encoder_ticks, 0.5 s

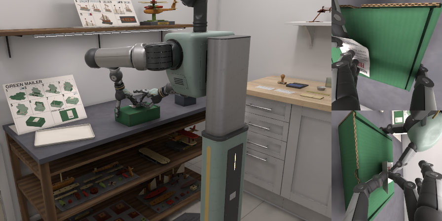R joints 31 40 -76 124 24 -56 51, 534 -23 915, 80 35 -49, 51 3 86, 0, tips 0 -8 144, 23 79 145, 0 6 147, -23 77 145. L joints 87 22 -101 78 -63 8 57, 597 49 873, 2 -28 -96, 0 96 -28, 126, tips 0 77 145, 23 -78 145, 0 -74 147, -23 -74 147. Torso joints 749. Base. Camera -849 1020 1423, 71 -63 -31, -67 -74 -1
2404,2507,1182,3460,2324,1406,2630,0,0,-8,144,23,79,145,0,6,147,-23,77,145,3032,2304,895,2938,1335,2134,2693,126,0,77,145,23,-78,145,0,-74,147,-23,-74,147,749,0,0,2048

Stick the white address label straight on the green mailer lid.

2404,2508,1183,3461,2322,1407,2631,0,0,-1,141,23,78,145,0,-6,141,-23,77,145,3022,2297,889,2926,1341,2128,2689,126,0,74,146,23,-69,149,0,-73,147,-23,-74,147,749,0,0,2048
